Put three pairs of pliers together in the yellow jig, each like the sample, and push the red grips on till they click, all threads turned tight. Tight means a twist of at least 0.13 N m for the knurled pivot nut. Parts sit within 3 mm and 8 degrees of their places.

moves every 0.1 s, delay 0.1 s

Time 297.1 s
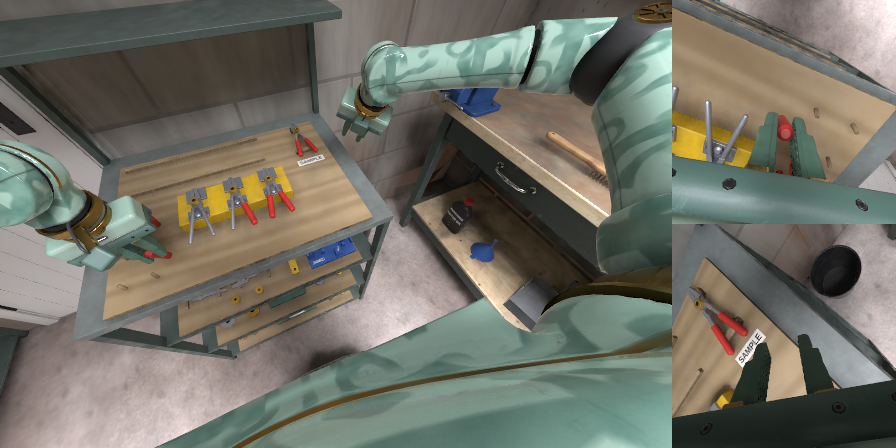C556 R510595384480587545593531482029e585529326 L415599299501599513416508446014e371543234

L517498505517504509500
L517499505517504509500
L516500506517504509500
L517501506517504508500
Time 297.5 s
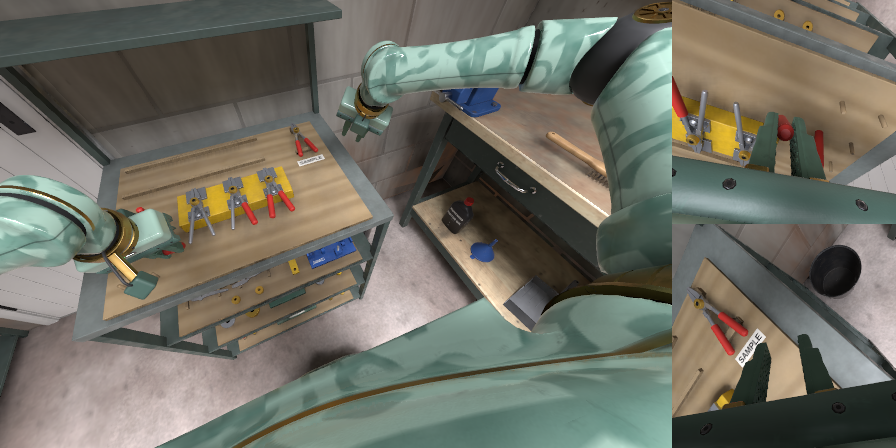C556 R510595384480587545593531482029e585529326 L422599301490592537412509453014e371546236

L517502505517504508500e507512511
L517504505517504508500e507515511
L518504505517504509500e510520514
L518505505517504509500e512524514
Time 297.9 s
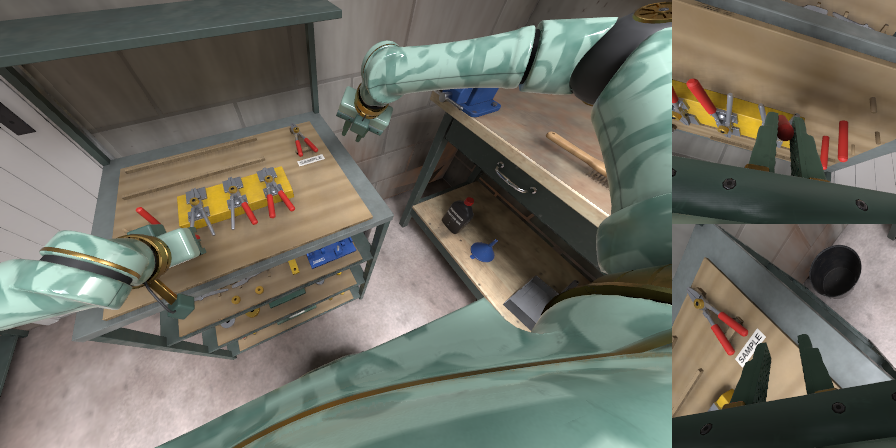C556 R510595384480587545593531482029e585529326 L429600304482579559409509460014e374551240

L518505505518504509500e513526512
L518505505518504508500
L518504504518504508500
L518505504517504509500
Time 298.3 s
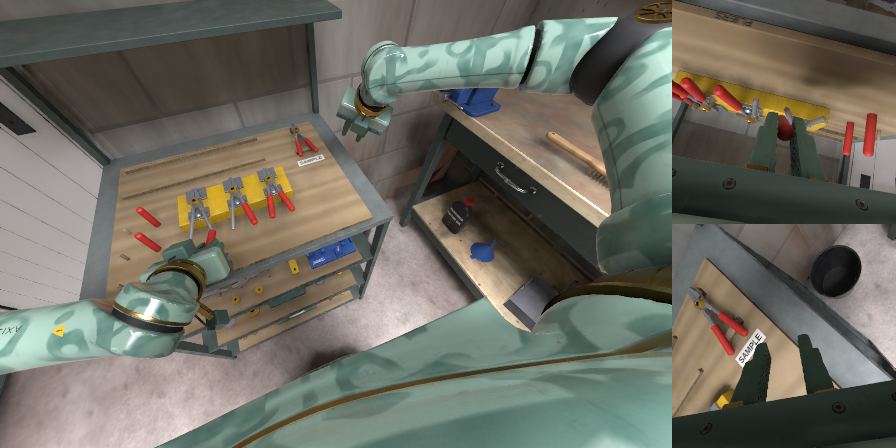C556 R510595384480587545593531482029e585529326 L437602306477559578406507467014e379562245

L518505504517504509500
L517507503515503507500
L513511501512503506500
L508515500507502504500e509509505
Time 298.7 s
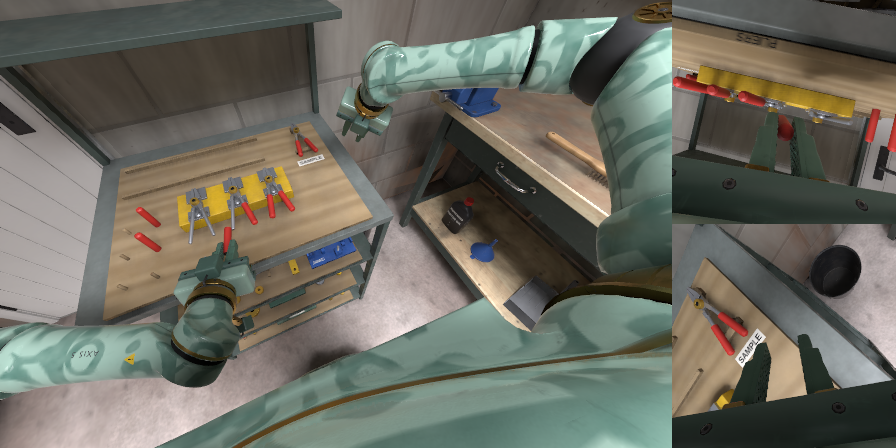C556 R510595384480587545593531482029e584529326 L444605308475537590404502473014e386573248

L503516500e505504504
L500511500
hold
hold
